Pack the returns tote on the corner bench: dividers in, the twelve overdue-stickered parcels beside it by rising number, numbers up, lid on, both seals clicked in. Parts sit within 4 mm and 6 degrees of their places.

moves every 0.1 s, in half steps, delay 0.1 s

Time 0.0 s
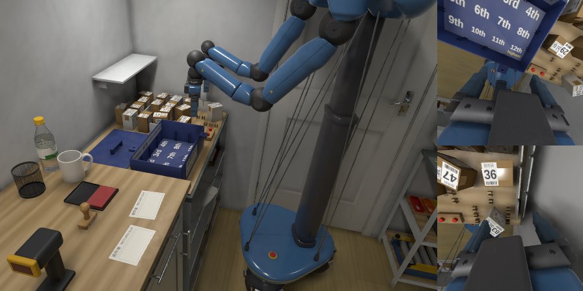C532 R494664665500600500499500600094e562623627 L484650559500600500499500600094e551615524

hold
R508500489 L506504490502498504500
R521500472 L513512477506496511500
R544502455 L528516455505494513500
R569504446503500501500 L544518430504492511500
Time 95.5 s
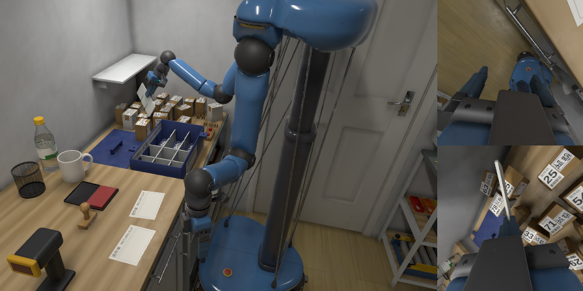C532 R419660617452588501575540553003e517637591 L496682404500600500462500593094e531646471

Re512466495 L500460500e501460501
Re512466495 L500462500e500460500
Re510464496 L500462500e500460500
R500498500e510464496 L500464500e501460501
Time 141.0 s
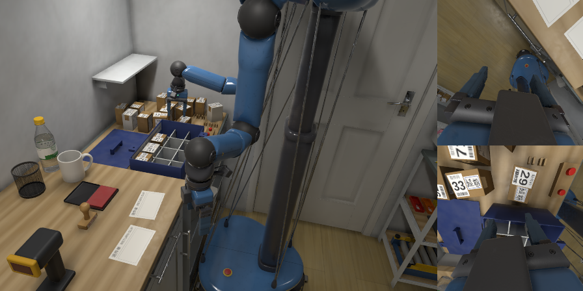C532 R462669589497600500600503493064e542623578 L496660404500600500462500593094e531624472

R531506558498548494500
R523512544499528496500
R512516529501512499500
R506516516
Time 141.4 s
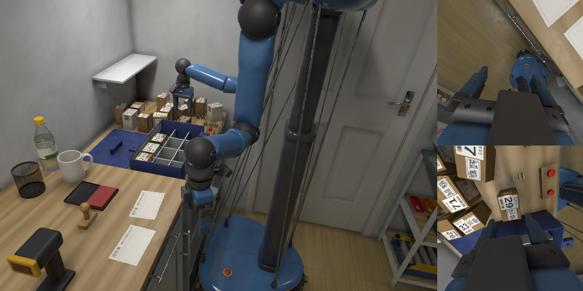C532 R467671599500600499595500469064e543623579 L496660404500600500462500593094e531624472

R502510506
hold
hold
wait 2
R500514500
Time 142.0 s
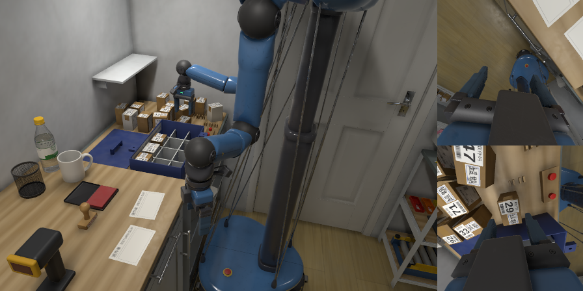C532 R467673601500600500595500469064e544623579 L496660404500600500462500593094e531624472

R501530499
R501536499
R500536500500502500500
R500532500
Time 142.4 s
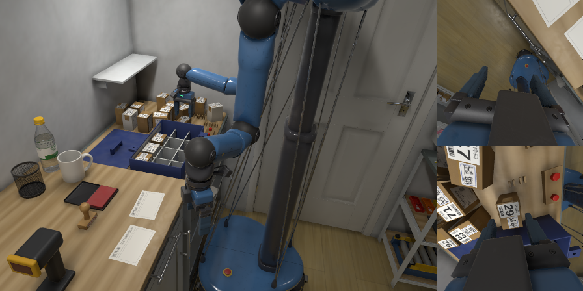C532 R467678600500600500595500469064e545623579 L496660404500600500462500593094e531624472

R503524500
R503518500
R500514500500500500497
R500508500
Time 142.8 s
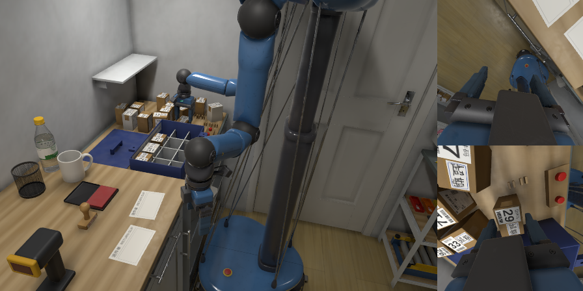C532 R468684600500600500595500468064e545623579 L496660404500600500462500593094e531624472

R500504500
R500502500500500500497
hold
R500500500500500500497
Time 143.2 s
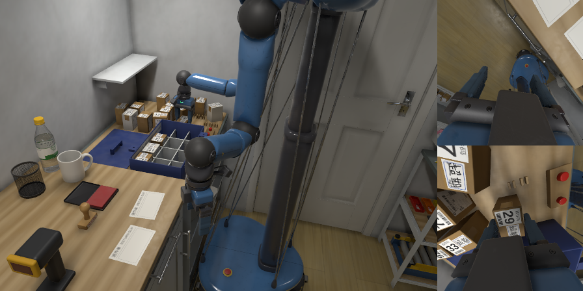C532 R468685600500600500595500468058e545623579 L496660404500600500462500593094e531624472

hold
R500498500500500500497
hold
R500498500500500500497
hold
R500500500500500500497
R500496500
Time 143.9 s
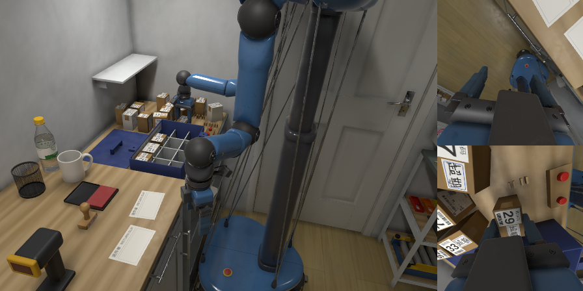C532 R468686600500600500595500468053e545623579 L496660404500600500462500593094e531624472

R500476500500498500500
R499454499500494500497
R496424496501482501500
R492400491501464504500
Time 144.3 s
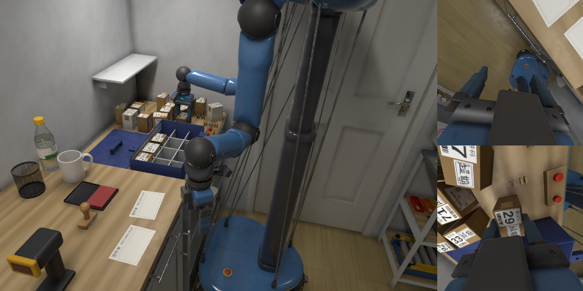C532 R467678600500600500596500471053e545623579 L496660404500600500462500593094e531624472

R488398487502444506500
R486410481504430507500
R483432478504422507500
R482452476504420504500
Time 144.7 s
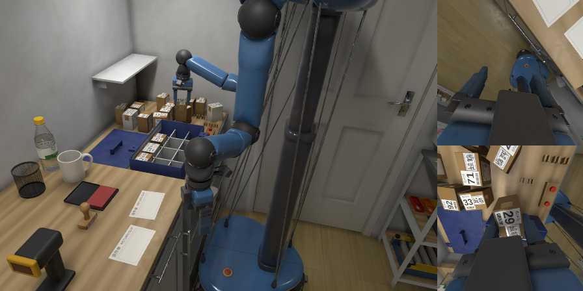C532 R465658597494600501599505516053e543623579 L496660404500600500462500593094e531624472

R483472475504420502500
R485484474504420502500
R485492474506420500500
R485496474508420501500
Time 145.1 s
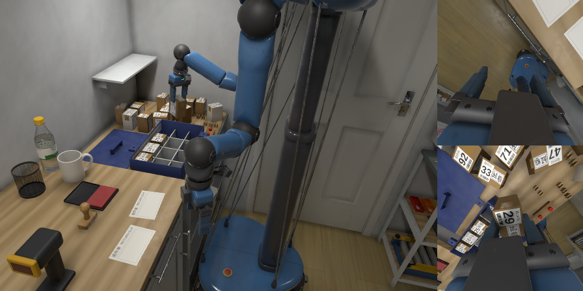C532 R461652591492600500571506570053e540623579 L496660404500600500462500593094e531624472

R487498474508420501500
R486496475506420500500
R486496475507420499500
R486496475507418499500
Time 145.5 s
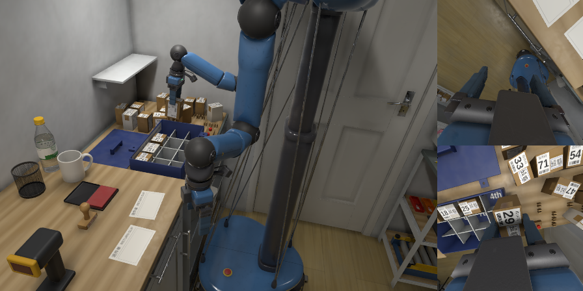C532 R457652585491600501511500599053e537622578 L496660404500600500462500593094e531624472

R486496475507410499500
R486494475507404499500
R486494475510400499500
R486494475510400499500
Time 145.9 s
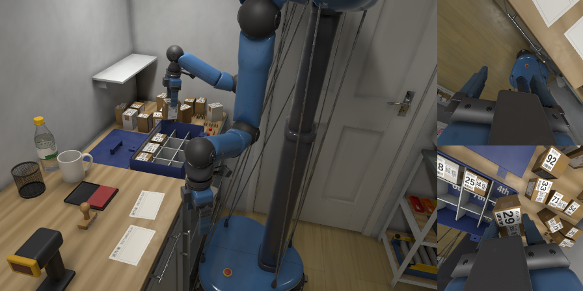C532 R454651579491600501443494582053e534621577 L496660404500600500462500593094e531624472

R487496477507404499500
R487498477507412499500
R486504478507432499500
R488512481504456499500
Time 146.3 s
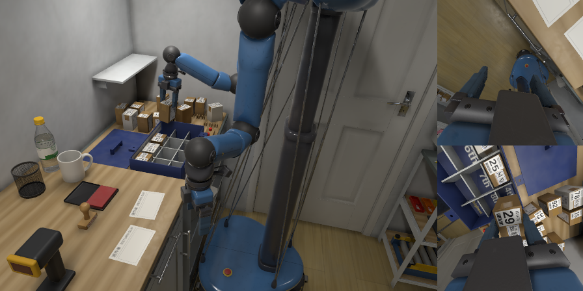C532 R451651575491600502407491536053e531621576 L496660404500600500462500593094e531624472

R492516485503478500500
R496516493
R500510497
hold
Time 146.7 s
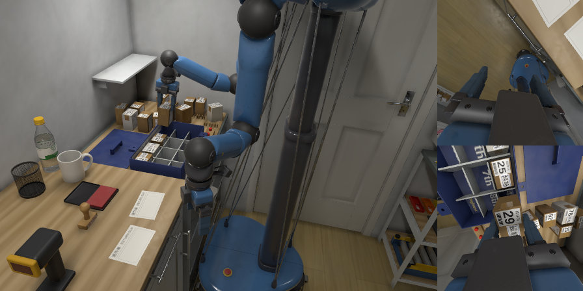C532 R450654572491600502403491521053e531621575 L496660404500600500462500593094e531624472

hold
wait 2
R500518500
R499538501
R501554501499500499500
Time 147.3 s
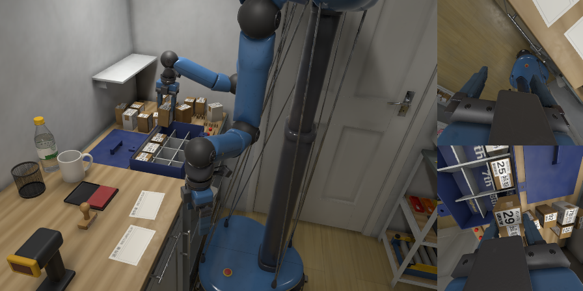C532 R450656572491600502403491522053e531621575 L496660404500600500462500593094e531624472

R501562501
R501564501
R500558500
R500548500
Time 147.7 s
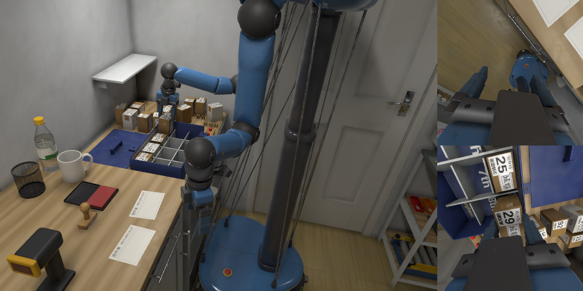C532 R450669572492600502403492522053e534621576 L496660404500600500462500593094e531624472

R500540500
R500532500
R501526501
R501520501
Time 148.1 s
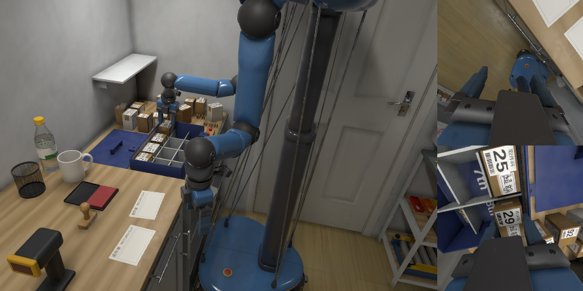C532 R450679572492600502403492522053e534622576 L496660404500600500462500593094e531624472

R500516500
R501512499
R500510500500500500504
R500506500
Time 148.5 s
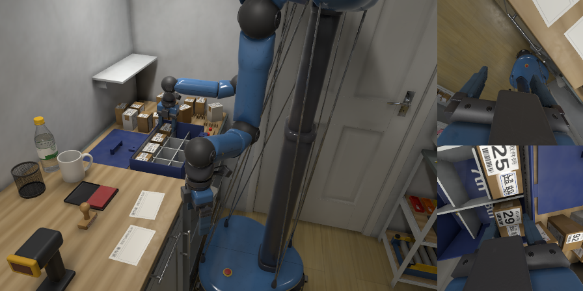C532 R450683572492600502403492522053e534622576 L496660404500600500462500593094e531624472

hold
hold
hold
hold
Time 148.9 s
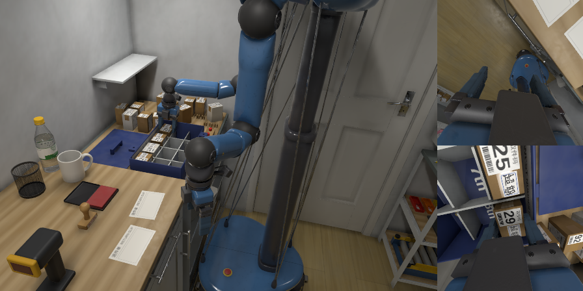C532 R450684572492600502403492522056e534622576 L496660404500600500462500593094e531624472

hold
R499480499
R497460500
R499452501
R500452506500506500505
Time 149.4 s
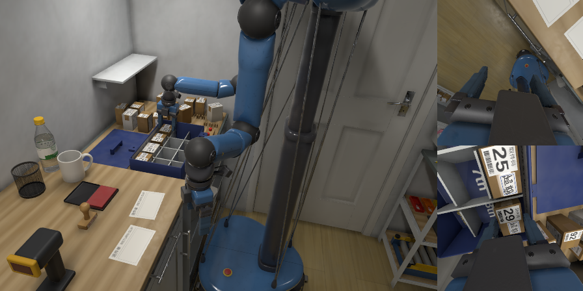C532 R449680572492600502403492522057e534622576 L496660404500600500462500593094e531624472

R493454519497524500500
R485460537496544498500
R480470553495570497500
R475480562493588495500
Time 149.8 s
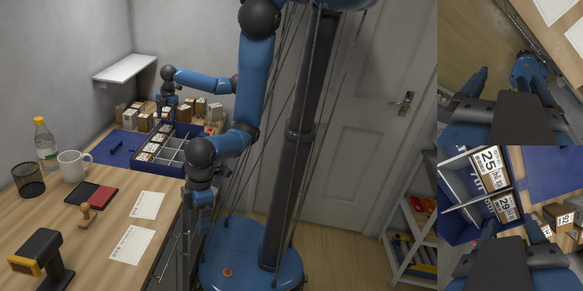C532 R447669578493600501411493545062e530621577 L496660404500600500462500593094e531624472

R474488564495596494500
R472490565495598494500
R475494565496590496500
R475498562499576496500
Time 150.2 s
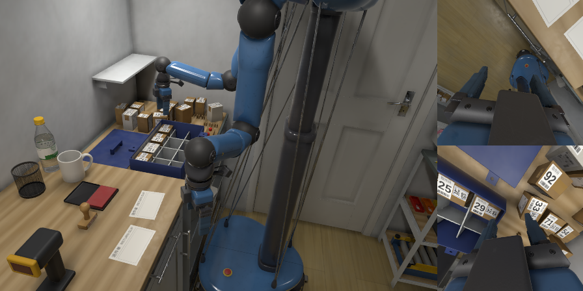C532 R442667590497600500455499589062e523618581 L496660404500600500462500593094e531624472

R478506554500554497500
R482512543500534497500
R490516528499516499500
R492516515
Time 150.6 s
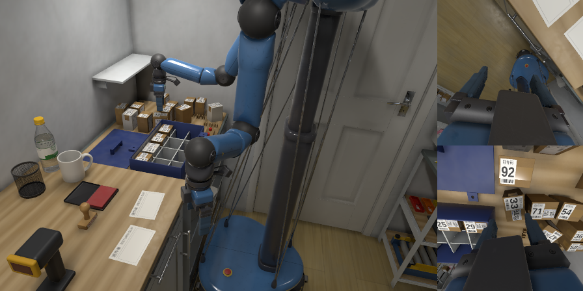C532 R437668602500600500497500600062e515615585 L496660404500600500462500593094e531624472

R497510505
hold
hold
hold
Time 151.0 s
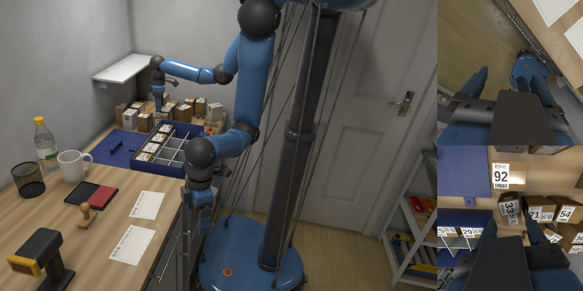C532 R436670604500600499499501600062e514614586 L496660404500600500462500593094e531624472

hold
R500514500501500501500
R500530500
R501536501
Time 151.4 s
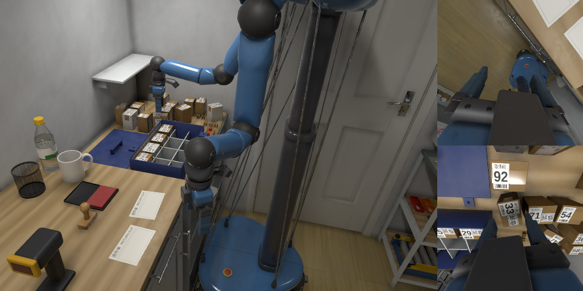C532 R436673604500600500499500600062e514614586 L496660404500600500462500593094e531624472

R500534503
R500530500
R500524500
R500518500
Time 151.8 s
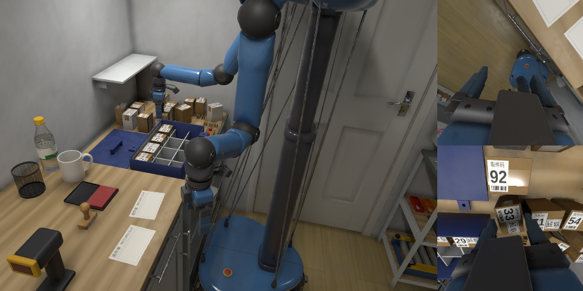C532 R436680604500600500499500600062e514614586 L496660404500600500462500593094e531624472

R500512500501500499497
R500508500
R500506500
hold
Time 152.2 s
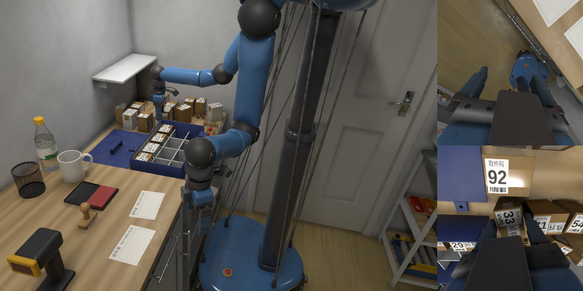C532 R436683605500600501499499600062e513614586 L496660404500600500462500593094e531624472

R500500500500500500497
hold
R500500500500500500497
hold
R501500499500500500497
hold
R500500500500500500497
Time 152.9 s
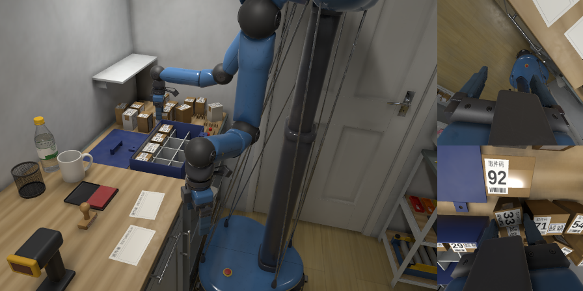C532 R436683604500600501499499600054e513614586 L496660404500600500462500593094e531624472

hold
R500496500499500501497
R501476499
R501452499
R501422489500494500500
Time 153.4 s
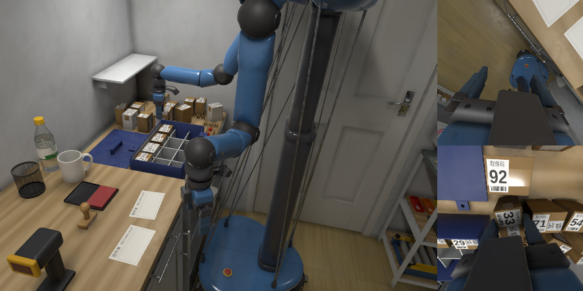C532 R436679604500600500499500600054e514614586 L496660404500600500462500593094e531624472

R503398476500488500500
R505394463501484501500
R508404455501480501500
R509430450501478501500
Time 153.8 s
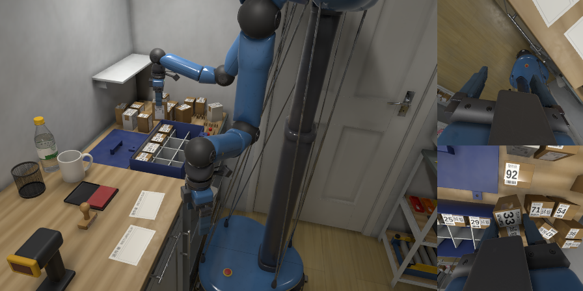C532 R437658599499600501489499599054e515615584 L496660404500600500462500593094e531624472

R506456444499478501500
R507476424499472501500
R512488402500466503500
R515496385500460503500
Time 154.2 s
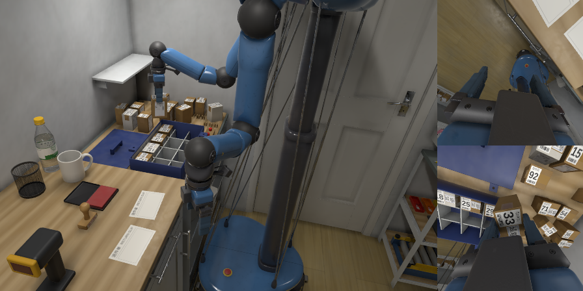C532 R439650584497600500470499595054e516616580 L496660404500600500462500593094e531624472

R517500378501456501500
R519502376501454501500
R519502376500454500500
R519500376500448497500
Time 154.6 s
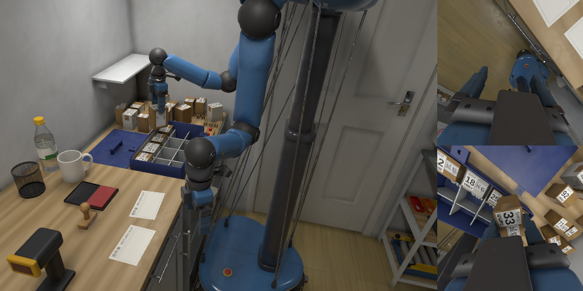C532 R443650554496600500437497577054e520617570 L496660404500600500462500593094e531624472

R520496378500444497500
R520492378500442497500
R519490376500444497500
R519492379502452496500
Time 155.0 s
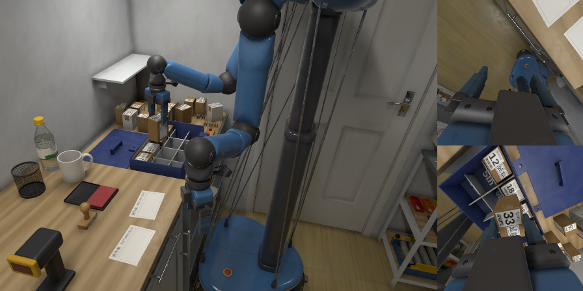C532 R447649530498600500412498548054e519615562 L496660404500600500462500593094e531624472

R518496388500460497500
R515504409499472499500
R511512434499484499500
R507516462499492499500
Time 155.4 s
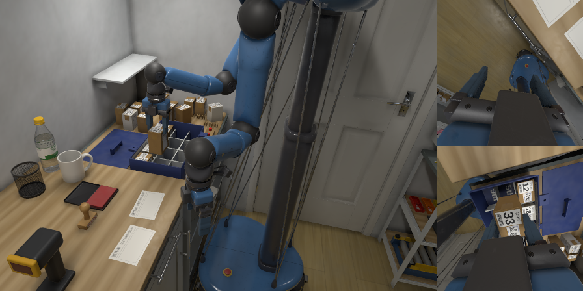C532 R451649507500600500403500523054e515611552 L496660404500600500462500593094e531624472

R504518480
R502510490
hold
R500498500
